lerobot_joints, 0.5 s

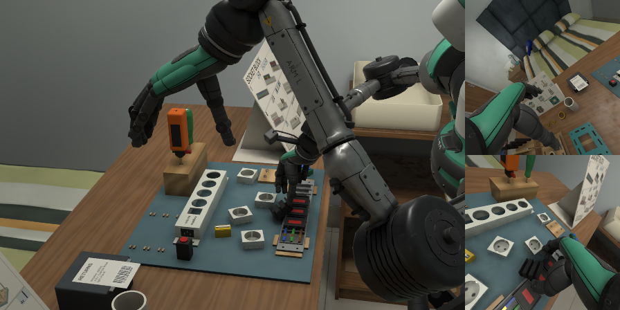R joints 61 55 -78 125 38 -103 136, 417 -206 76, 12 18 -98, 39 -91 -12, 54, tips 15 12 124, 23 81 125, 6 81 125, -10 40 66, -21 39 59. L joints 94 57 -44 98 72 -105 31, 496 299 462, 0 -1 -100, -100 0 0, 96, tips 15 12 123, 21 -106 124, 4 -106 125, -13 -107 122, -28 -104 102. Torso joints 299. Base. Camera 287 948 775, 20 -87 -45, -98 -20 -3
{"right_j1.pos": 60.6, "right_j2.pos": 55.1, "right_j3.pos": -77.8, "right_j4.pos": 124.9, "right_j5.pos": 37.6, "right_j6.pos": -103.2, "right_j7.pos": 136.4, "right_grip.pos": 56, "right_thumb_x.pos": 15.0, "right_thumb_y.pos": 12.3, "right_thumb_z.pos": 124.2, "right_index_x.pos": 23.2, "right_index_y.pos": 81.3, "right_index_z.pos": 125.4, "right_middle_x.pos": 6.4, "right_middle_y.pos": 81.4, "right_middle_z.pos": 125.2, "right_ring_x.pos": -10.0, "right_ring_y.pos": 40.3, "right_ring_z.pos": 65.7, "right_little_x.pos": -21.1, "right_little_y.pos": 39.2, "right_little_z.pos": 59.2, "left_j1.pos": 93.6, "left_j2.pos": 56.6, "left_j3.pos": -43.6, "left_j4.pos": 98.0, "left_j5.pos": 71.9, "left_j6.pos": -105.2, "left_j7.pos": 31.0, "left_grip.pos": 100, "left_thumb_x.pos": 15.1, "left_thumb_y.pos": 12.0, "left_thumb_z.pos": 123.1, "left_index_x.pos": 21.1, "left_index_y.pos": -105.7, "left_index_z.pos": 124.2, "left_middle_x.pos": 4.0, "left_middle_y.pos": -106.2, "left_middle_z.pos": 125.3, "left_ring_x.pos": -12.5, "left_ring_y.pos": -106.9, "left_ring_z.pos": 121.6, "left_little_x.pos": -28.1, "left_little_y.pos": -104.4, "left_little_z.pos": 102.2, "t1.pos": 298.7, "forward.pos": 0.0, "left.pos": 0.0, "turn_left.pos": 0.0}

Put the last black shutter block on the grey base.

{"right_j1.pos": 60.2, "right_j2.pos": 53.7, "right_j3.pos": -77.9, "right_j4.pos": 123.5, "right_j5.pos": 37.7, "right_j6.pos": -103.8, "right_j7.pos": 137.1, "right_grip.pos": 57, "right_thumb_x.pos": 15.0, "right_thumb_y.pos": 11.9, "right_thumb_z.pos": 124.3, "right_index_x.pos": 23.3, "right_index_y.pos": 81.4, "right_index_z.pos": 125.4, "right_middle_x.pos": 6.5, "right_middle_y.pos": 81.0, "right_middle_z.pos": 125.1, "right_ring_x.pos": -10.0, "right_ring_y.pos": 40.3, "right_ring_z.pos": 65.8, "right_little_x.pos": -20.8, "right_little_y.pos": 39.3, "right_little_z.pos": 59.2, "left_j1.pos": 93.6, "left_j2.pos": 56.6, "left_j3.pos": -43.6, "left_j4.pos": 98.0, "left_j5.pos": 71.9, "left_j6.pos": -105.2, "left_j7.pos": 31.0, "left_grip.pos": 100, "left_thumb_x.pos": 15.1, "left_thumb_y.pos": 12.0, "left_thumb_z.pos": 123.1, "left_index_x.pos": 21.1, "left_index_y.pos": -105.7, "left_index_z.pos": 124.2, "left_middle_x.pos": 4.0, "left_middle_y.pos": -106.2, "left_middle_z.pos": 125.3, "left_ring_x.pos": -12.5, "left_ring_y.pos": -106.9, "left_ring_z.pos": 121.6, "left_little_x.pos": -28.1, "left_little_y.pos": -104.4, "left_little_z.pos": 102.2, "t1.pos": 298.7, "forward.pos": 0.0, "left.pos": 0.1, "turn_left.pos": 0.0}
